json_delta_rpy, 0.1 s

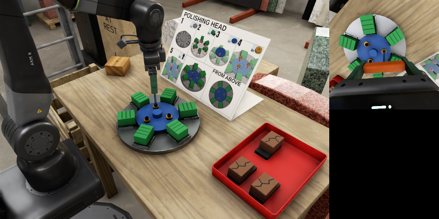R 461 -22 155, -2 1 -100, 53 85 0, 95. Base. Camera 67 -642 631, 44 63 -64, 79 -61 -6

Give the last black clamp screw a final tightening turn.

{"arm": {"position": {"x": 0.0, "y": 0.4, "z": 0.9}, "rotation": {"roll": -0.1, "pitch": -0.3, "yaw": 2.0}, "grip": 0.78}}
